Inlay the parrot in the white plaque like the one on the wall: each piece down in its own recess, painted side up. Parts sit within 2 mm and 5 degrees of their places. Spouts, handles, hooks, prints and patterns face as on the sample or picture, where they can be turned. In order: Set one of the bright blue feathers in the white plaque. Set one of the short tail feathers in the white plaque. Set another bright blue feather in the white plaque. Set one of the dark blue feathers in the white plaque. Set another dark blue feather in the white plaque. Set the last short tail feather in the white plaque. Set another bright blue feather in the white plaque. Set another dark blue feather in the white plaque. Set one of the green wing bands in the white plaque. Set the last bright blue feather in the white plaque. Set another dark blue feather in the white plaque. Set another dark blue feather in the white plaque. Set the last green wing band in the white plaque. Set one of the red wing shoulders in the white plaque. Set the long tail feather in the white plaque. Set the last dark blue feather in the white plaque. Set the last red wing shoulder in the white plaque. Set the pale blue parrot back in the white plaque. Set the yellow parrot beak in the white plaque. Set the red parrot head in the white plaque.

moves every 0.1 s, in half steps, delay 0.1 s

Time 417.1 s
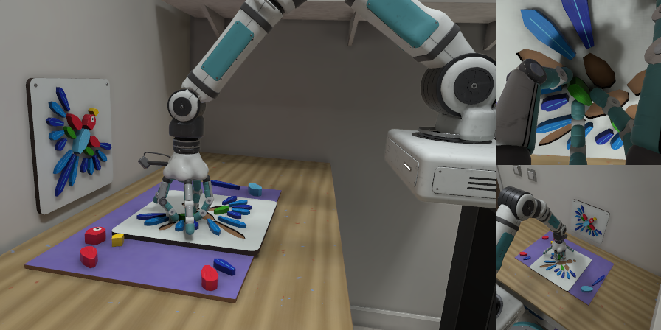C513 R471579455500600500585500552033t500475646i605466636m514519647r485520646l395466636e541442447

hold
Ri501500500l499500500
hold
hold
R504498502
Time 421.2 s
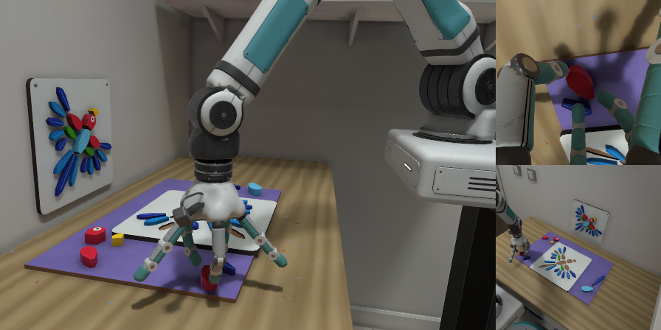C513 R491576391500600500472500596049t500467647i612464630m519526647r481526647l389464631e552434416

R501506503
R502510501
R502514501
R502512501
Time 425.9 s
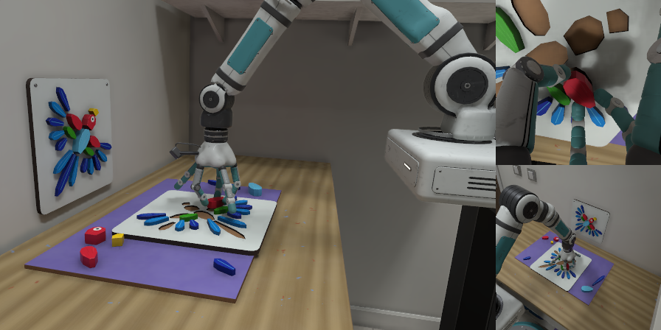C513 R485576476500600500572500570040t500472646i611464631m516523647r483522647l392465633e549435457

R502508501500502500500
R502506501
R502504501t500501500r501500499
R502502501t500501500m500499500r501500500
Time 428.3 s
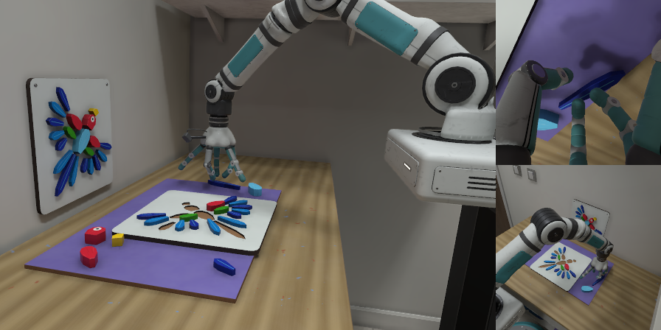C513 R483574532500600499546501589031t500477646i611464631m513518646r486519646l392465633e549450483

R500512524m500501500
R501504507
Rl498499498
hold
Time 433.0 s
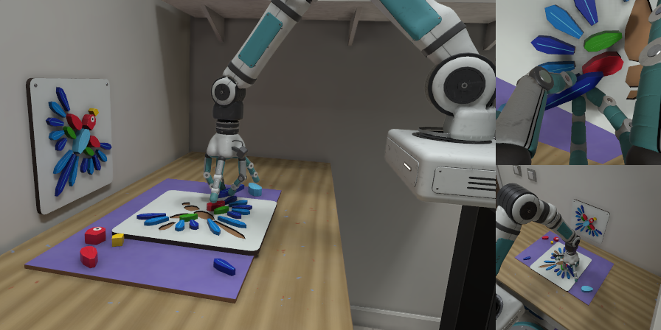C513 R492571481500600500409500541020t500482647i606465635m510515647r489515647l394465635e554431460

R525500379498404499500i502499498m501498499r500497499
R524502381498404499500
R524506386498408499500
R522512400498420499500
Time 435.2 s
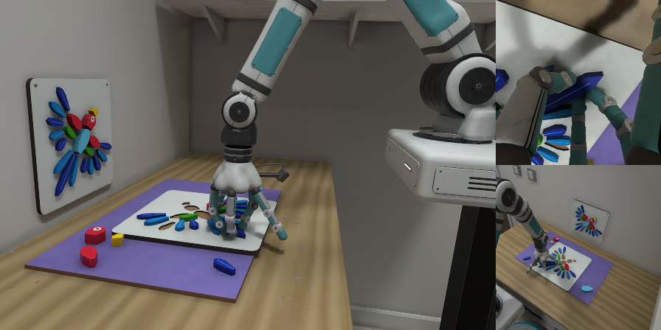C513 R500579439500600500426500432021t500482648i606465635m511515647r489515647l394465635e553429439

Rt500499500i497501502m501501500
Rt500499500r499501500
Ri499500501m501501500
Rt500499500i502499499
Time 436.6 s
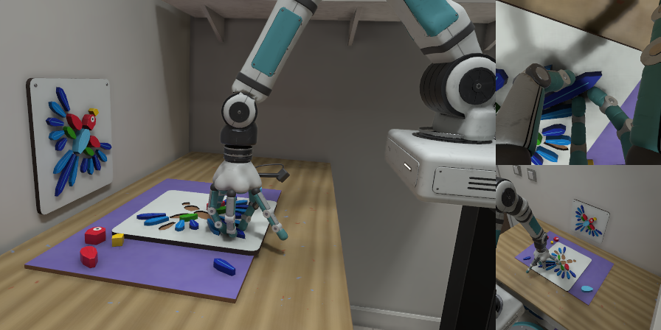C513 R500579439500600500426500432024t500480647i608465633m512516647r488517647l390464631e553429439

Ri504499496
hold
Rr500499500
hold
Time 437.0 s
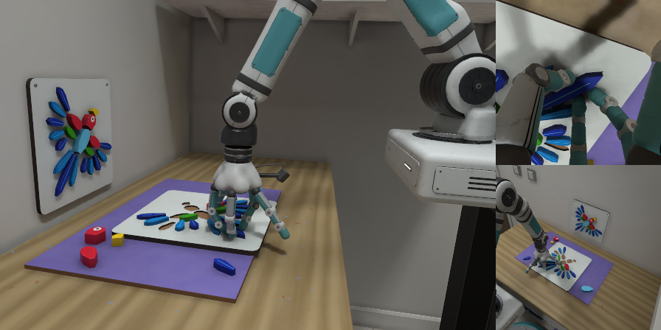C513 R500579439500600500426500432025t500480647i612464630m512516647r488517647l387464629e553429439

hold
R502492501500502500500
R503486499500504500500r499500499
R501480489500514500500
R501478474500530500500t500498500m501501500r499502500
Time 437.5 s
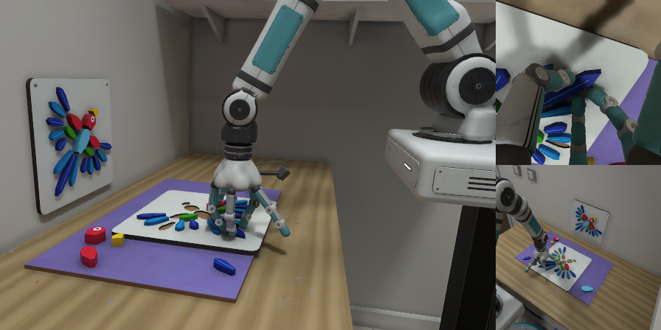C513 R500577439500600500424500435024t500480647i612464629m512516647r488516646l387464629e554428439

R499482453500554500500t500495500m503504500r497505501
R498490437500574500500t500492500m505507500r495507501
R499496431500582500500t500491500m506508500r494508500
R499498431500584500500m504506500
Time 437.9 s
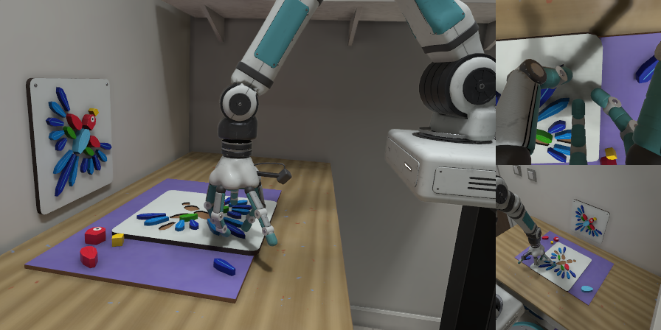C513 R499574427500600501404500473036t500474647i612464629m515521647r485521647l387464629e556427434

R499498431497586501500
R498498428497586501500
R498502433500580500500
R499510440500570500500
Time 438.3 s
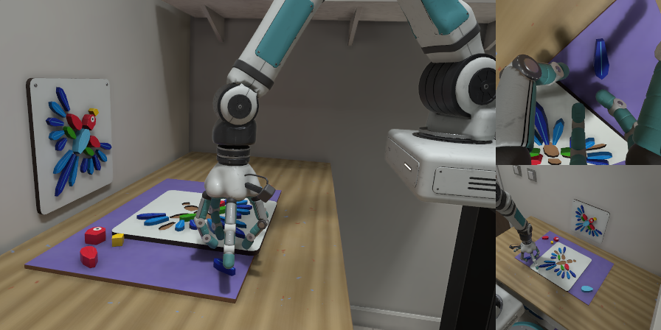C513 R498574412500600500407500536047t500469647i612464629m518525647r481525646l387464629e556428427

R500512458497552501500
R502510477497530501500
R502506492500514500500
R501502498
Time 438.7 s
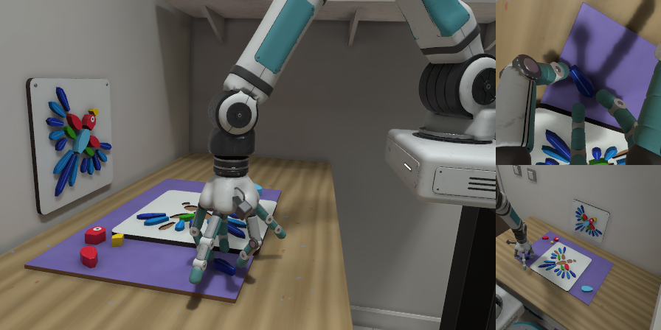C513 R498577403500600500424500565047t500469647i612464629m518525647r481525646l387464629e554430422

hold
hold
R502502501
R501506503
R501510503
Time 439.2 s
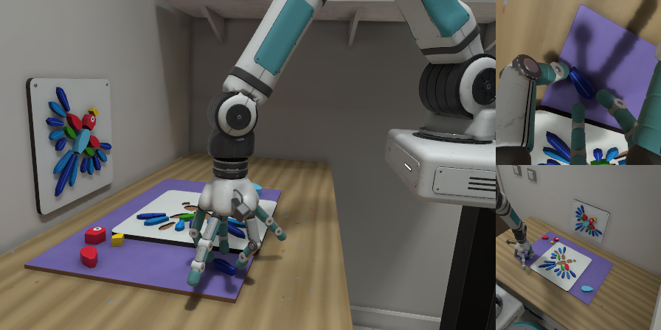C513 R498577403500600500424500565047t500469647i612464629m518525647r481525646l387464629e553431421

R502512501499500502500
R502510501
R504508502
hold
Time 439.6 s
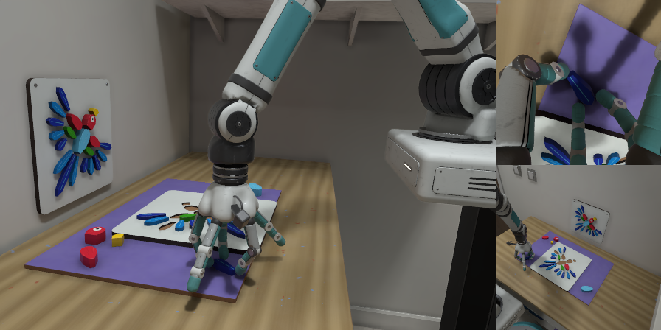C513 R498580403500600500424500565047t500469647i612464629m518525647r481525646l388464629e552432421

hold
Rt500502500m499499500r501499500
Rt500505500m497496500r503496500
hold
Rt500505500m497496500r503496500
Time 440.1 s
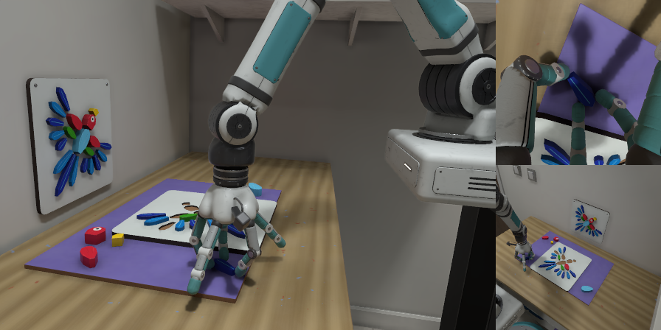C513 R498581403500600500424500565044t500471647i612464629m518524647r482524647l388464629e551433421

Rt500505500m497496500r503496500
Rt500501499m499499499r501499499
Rt500501499i498500502m499499499l502500501
Ri497501503l503501502
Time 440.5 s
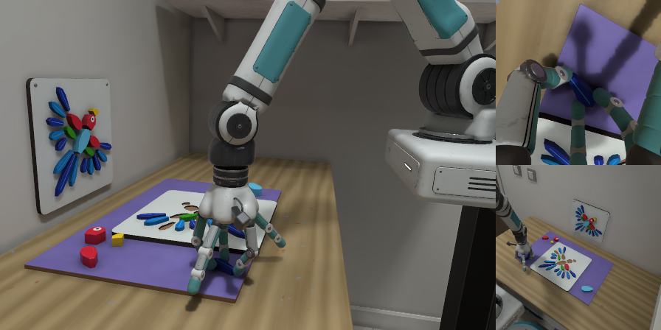C513 R498581403500600500424500565037t500474647i612464629m516522647r484521647l388464630e551433421

Rl503501502
Ri497501502r501500500l502501502
hold
R501496503i499500501
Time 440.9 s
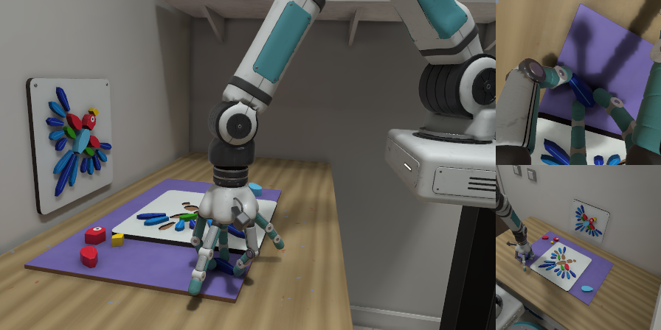C513 R498581403500600500424500565038t500474646i609465633m516522647r484522646l391465632e551433421

R497490505498496499500
R495482511498488499500r502500500
R484470526500470500500m498499499
R470464541500450500500
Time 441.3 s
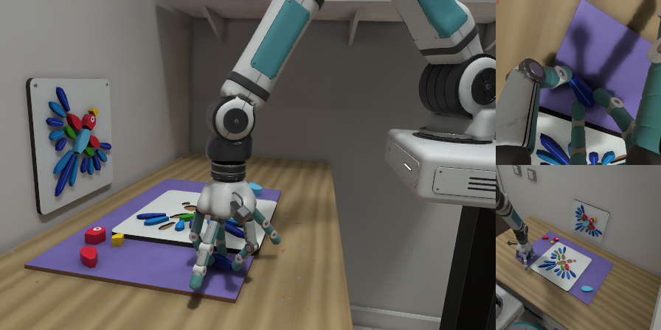C513 R496578405500600499420501560038t500474646i609464633m516522647r484522647l392465633e552432422

R456466557500432500500
R447472566500420500500
R446484570502414501500
R448492569502414501500
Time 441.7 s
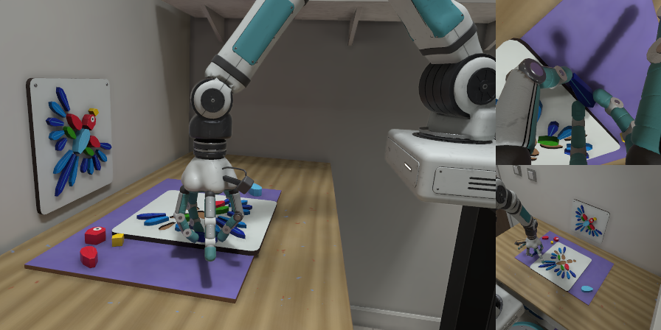C513 R486572417501600499401501511038t500474646i608464633m516522647r484522647l392465633e552431428

R448498569500414500500
R446498570500412500500
R445500571500412500500
R446502570501412503500r502499499
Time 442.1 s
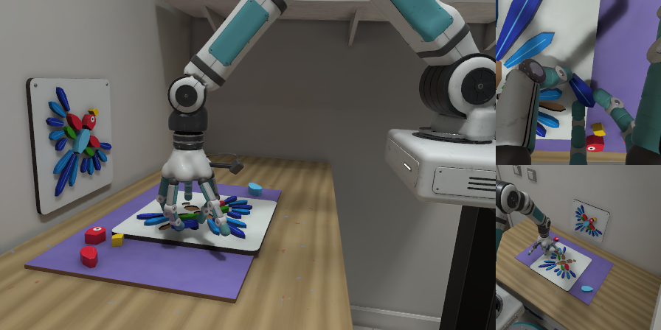C513 R474572433501600500415501448038t500474646i608464633m516522647r484522647l392465633e546435435

R451508563501420503500
R459516556500432500500
R470518541500450500500
R485516522501472503500
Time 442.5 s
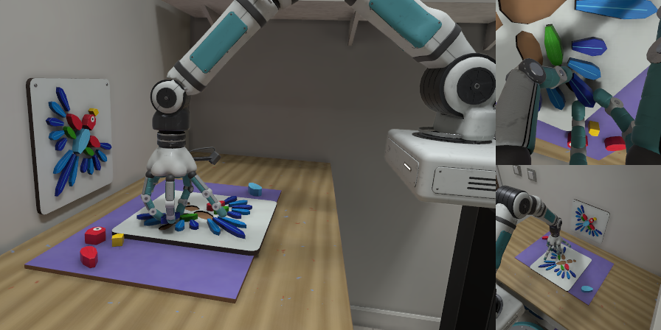C513 R464575446501600500456500410037t500474646i608464633m516522647r484522646l392465633e540442442

R496510509501488503500
hold
hold
hold
R502500501
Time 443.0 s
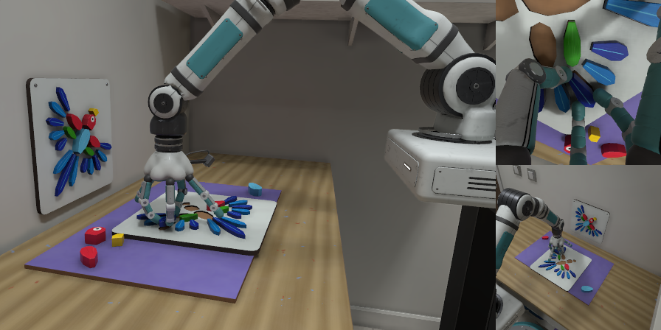C513 R462577448500600500464500407037t500474646i608464633m516522647r484522646l392465633e538445443

R502502501
R502504501
R502504501
R502504501
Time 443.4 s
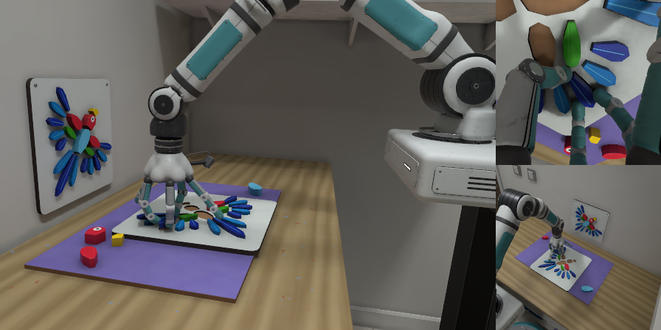C513 R462578447500600500464500407037t500474646i608464633m516522647r484522646l392465633e537445443

R502504501t500501500m499500500r501500500
Rt500501500
Rt500499500m500501500r500501500
hold
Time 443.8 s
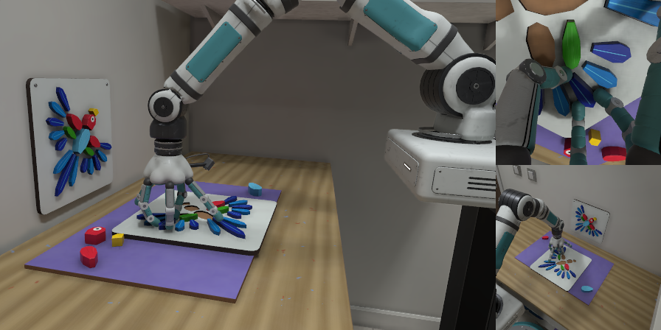C513 R462579447500600500464500407038t500475647i608464633m516522647r484522647l392465633e537446443

Rt500498500m501501500r499501500
hold
hold
R502498501t500499500i501500499l499500499
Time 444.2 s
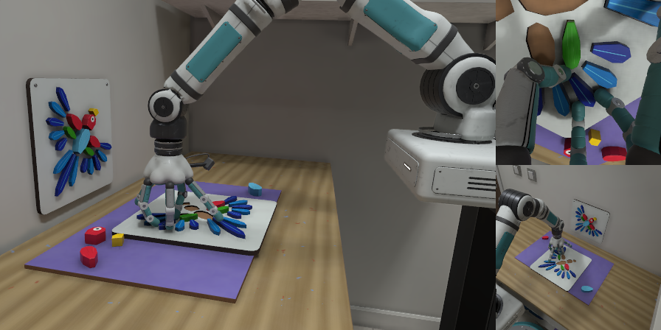C513 R462579447500600500464500407041t500473647i608464633m517523647r483523647l392465633e537446443

R501498498t500499500i502499498l498499498
Ri503499497l497499497
Ri503499497l497499497
hold
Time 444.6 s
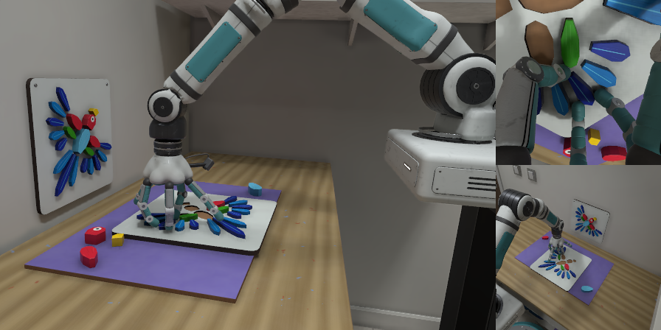C513 R462579447500600500464500407042t500472647i610464631m517523647r483523647l389464631e537446443

Ri502500498
hold
R502492501
R499484497500498500500
R492476488500492500500
R481472474500482500500t500498500m500501500r499501500
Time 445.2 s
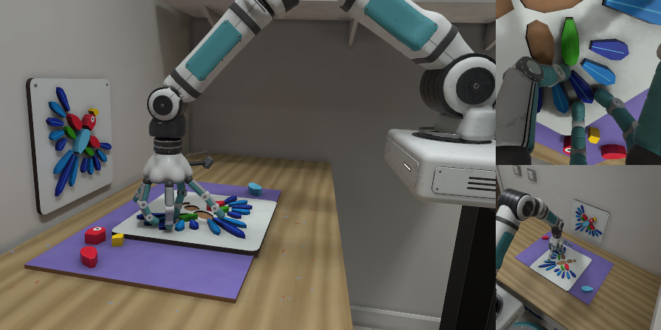C513 R462577447500600500464500407042t500472647i613464629m517523647r483523647l388464629e537445443

R467476452500466500500t500496500m502503500r498503500
R452484432500450500500
R442492416500442500500
R438496410500438500500
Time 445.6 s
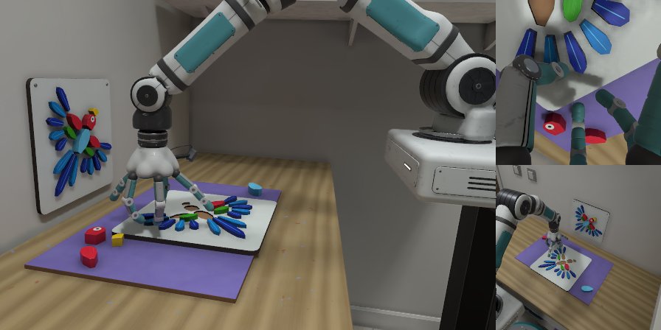C513 R455573437500600500488501401047t500468647i613464629m518525647r482525647l388464629e535448438

R438500410499436502500
R439500412497438501500
R449504426497448501500
R461510442499458502500
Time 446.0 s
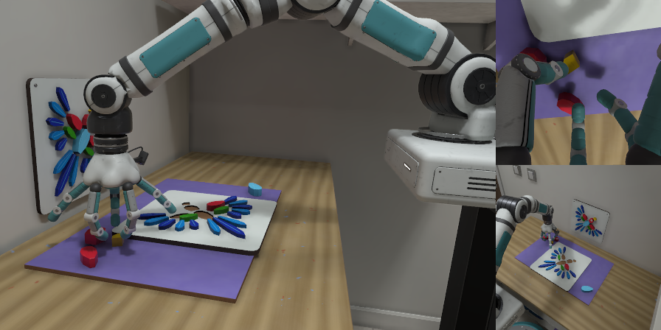C513 R440573417501600500535500406049t500468647i613464629m519526647r481526647l388464629e529461429

R478512466499474502500
R491508485499488502500
R497504497
hold
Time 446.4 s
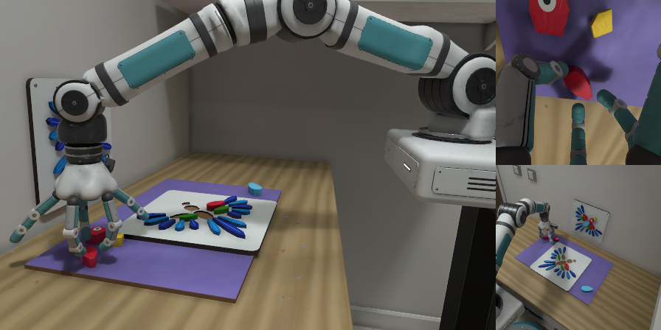C513 R434575408500600500554500416049t500468647i613464629m519526647r481526647l388464629e526470424

R502498501500500500500
hold
hold
R503502503
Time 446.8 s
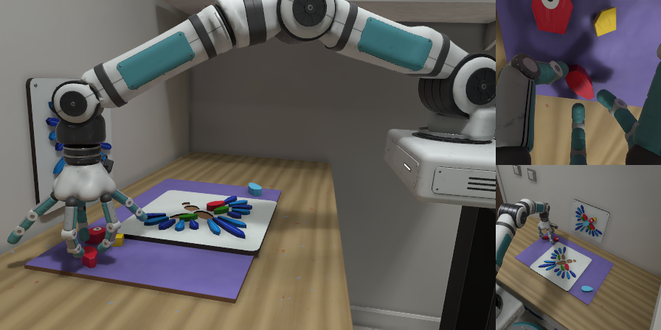C513 R434576408500600500555500416049t500468647i613464629m519526647r481526647l388464629e525470424

R503506503
R502512501
R502514501
R502512501
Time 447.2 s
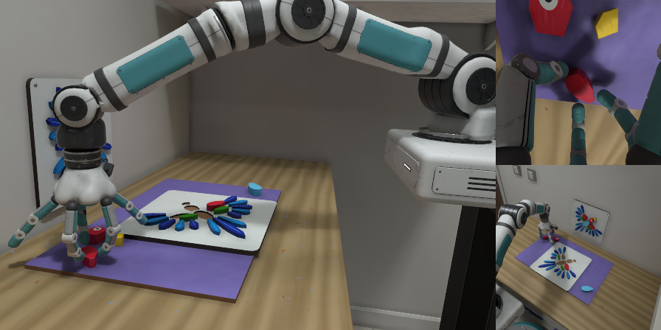C513 R434578408500600500555500416049t500468647i613464629m519526647r481526647l388464629e525472424

R501506503
R504502502
hold
hold
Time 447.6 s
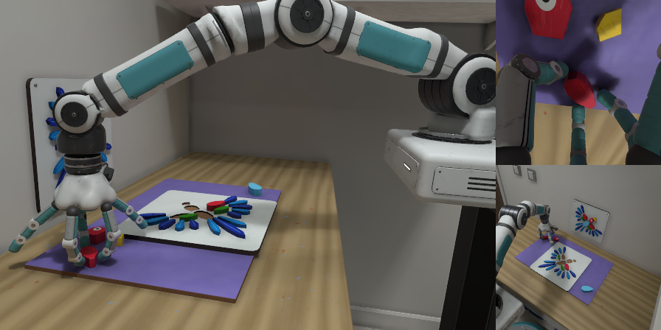C513 R434580408500600500555500416049t500468647i613464629m519526647r481526647l388464629e525473424

Rt500502500m498498500r501498500l499500500
Rt500505500m497495500r503496500
Rt500505500m497495500r503496500
Rt500505500m496495500r503496500
Rm496495500r503495500
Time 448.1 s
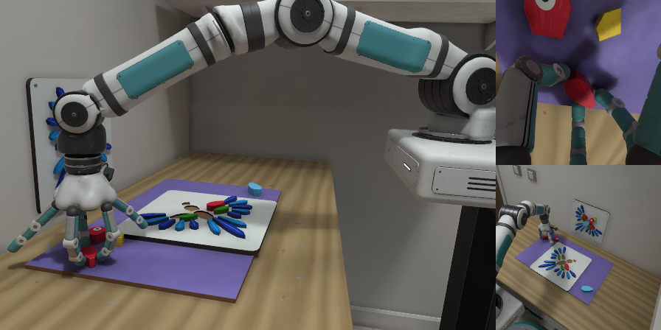C513 R434580408500600500555500416041t500472647i613464629m517523647r483523647l386463629e525473424

Rt500502499i499500501m498498499r501499499l501500501
Ri499500502m499499498l502500502
Ri498500502
Ri497501503
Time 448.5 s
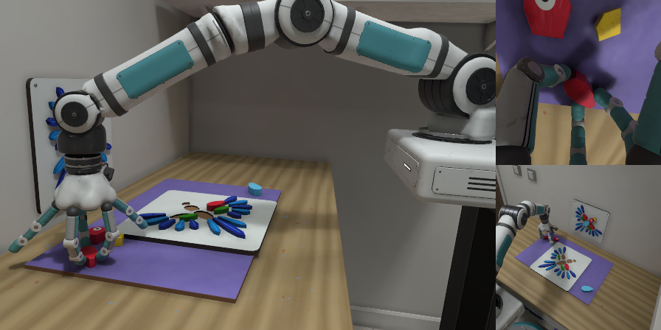C513 R434580408500600500555500416040t500472647i612464630m516522647r483522647l388464630e525473424

hold
hold
R504490506500504500500i498501502l501501501
R509480513500510500500
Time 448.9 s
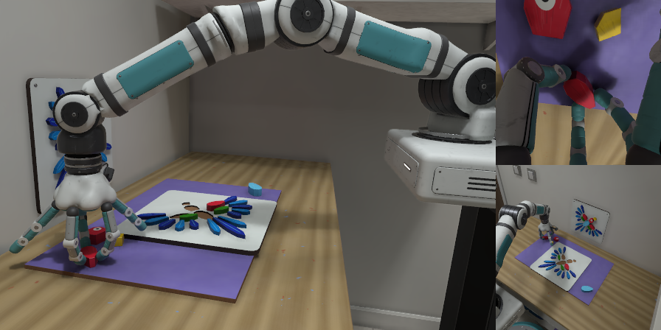C513 R434580408500600500554500416040t500472647i610464632m516522647r483523647l389464631e525473424

R519468531500524500500
R532460550499540502500r502499499l501500501
R544462571499556502500
R555468587500570500500
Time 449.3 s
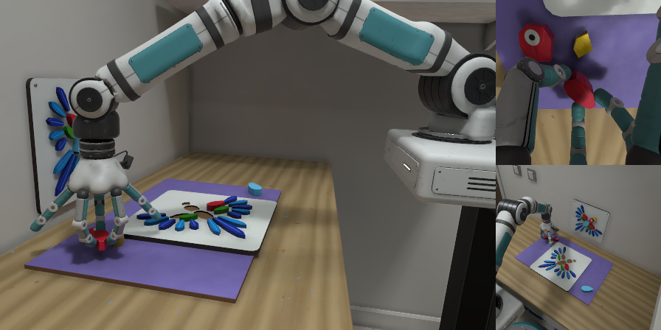C513 R439573416499600500534500406040t500472647i608465633m516522647r483523647l390464632e528464427

R557480595499576497500
R559490596499578497500
R561498597500578500500
R559498596502578501500
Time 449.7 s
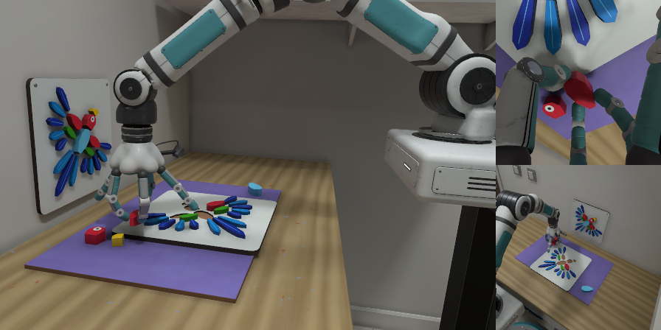C513 R451570436500600500476500403040t500472647i608465633m517522647r484523646l391464632e534450437

R559502596501576498500
R557508590501574498500
R548516577500562500500
R537520559500548500500
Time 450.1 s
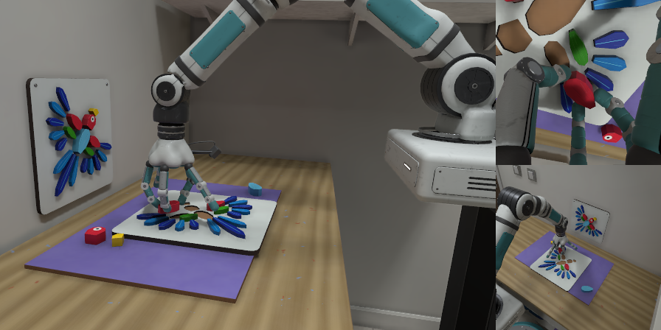C513 R464571456500600500428500431040t500472647i608465633m517522647r484523646l391464632e540442446

R523520535501530498500
R512514517501514498500
R506506507
hold
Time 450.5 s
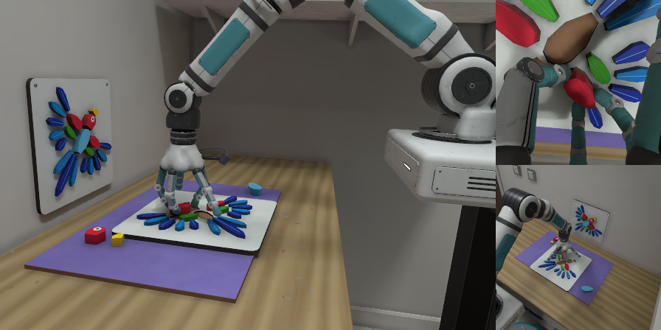C513 R468575462500600500416500446040t500472647i608465633m517522647r484523646l391464632e541442450

R502498501
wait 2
R502500501
R502504501
R502508501
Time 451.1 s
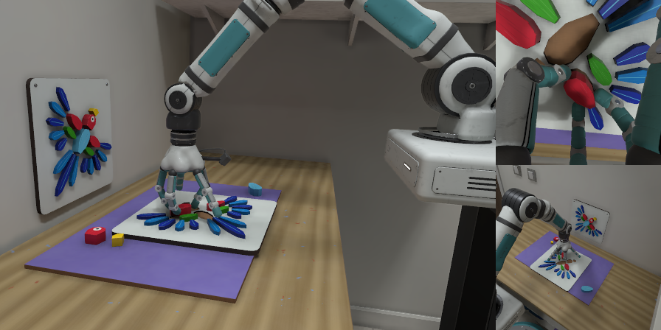C513 R468576463501600500416501446040t500472647i608465633m517522647r484523646l391464632e540442450

R502508501
R502506501
R502504501499502502500m499499500r501499500l499500499
R502502501t500501500m499500500r500499500l499500500
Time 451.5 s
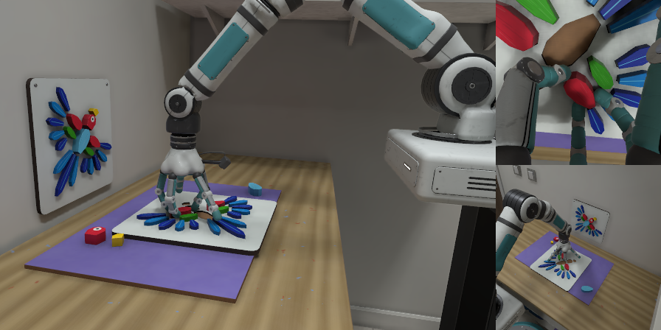C513 R468578462500600500416500446040t500472647i608465633m517522647r484523646l391464632e540443451

R502500501500500500500t500499500m500501500r500501500
Rr500501500
Rt500498500m501501500r500501500
Rr499501500l501500501
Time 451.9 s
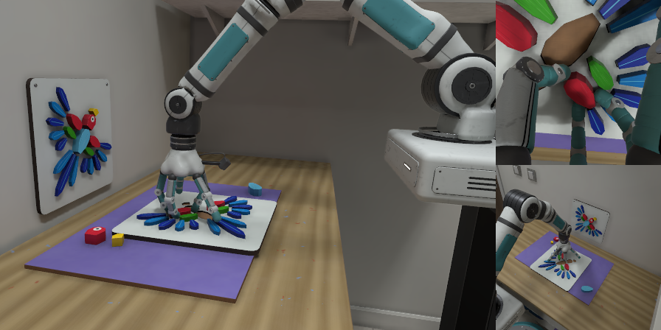C513 R468578462500600500416500446042t500471647i608465633m517523647r483524647l391465632e539444451

Rl502500502
Ri501500499l499500500
Ri503499497r500499500l498499498
Ri504499497l497499497
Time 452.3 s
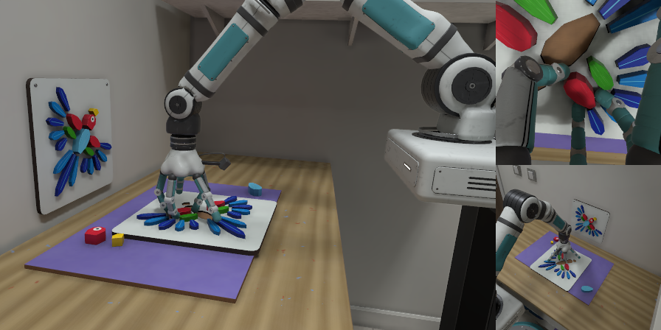C513 R468578462500600500416500446044t500470647i608465633m518524647r482524647l391464632e539444451

Ri503499497r501500500
Ri502499498l496499496
R502492501
R503484503
R506476507500504500500
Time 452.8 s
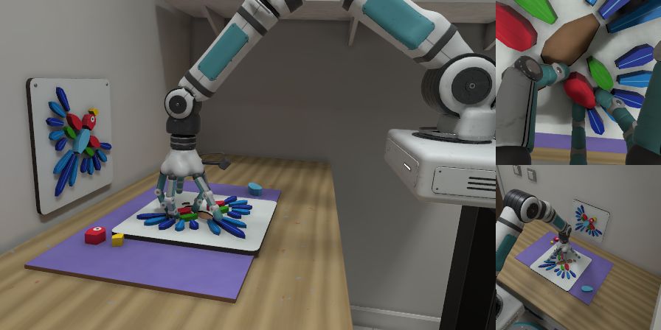C513 R468578462500600500416500446043t500470647i612464630m518524647r483524647l390464632e540443451

R511474514500512500500t500499500m500501500r499501500
R526478534500530500500t500496500m503504500r497504500
R543484555500548500500t500492500m505507500r495506500
R559490578500566500500t500492500m505507500r495507500
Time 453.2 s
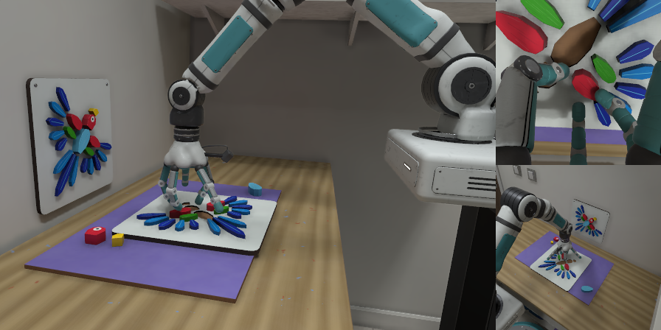C513 R470573466500600500410500456046t500469647i612464630m518525647r482525647l390465632e543440452

R570496592500580500500
R576500599500586500500
R576498599500586500500r499501500
R576498599500588500500
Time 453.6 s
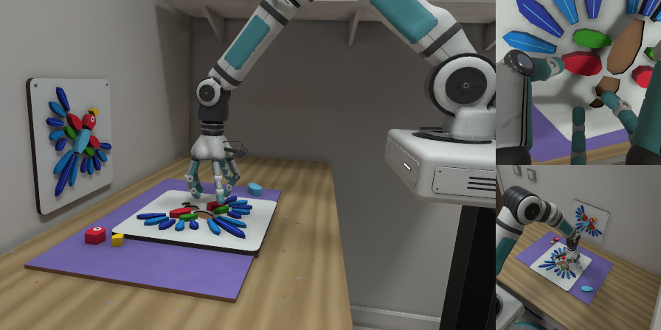C513 R485572485500600500401500511062t500461647i612464630m523531647r477532647l390465632e550435461

R576498599502588501500
R576500599501586498500
R573500595501584498500
R563504582501572498500
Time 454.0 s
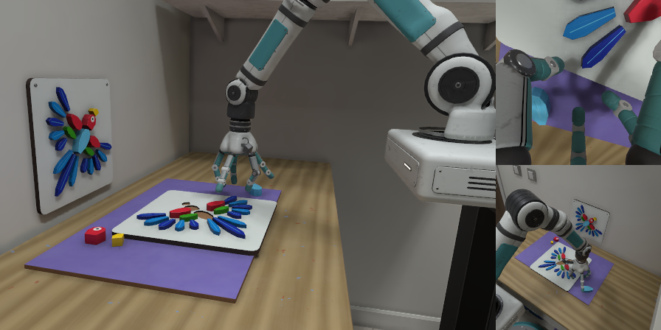C513 R501572506500600500429500570063t500461647i612464630m523532647r477532647l390465632e558432471

R550508563500556500500
R531508538502536501500
R515506520503518499500
R506504505
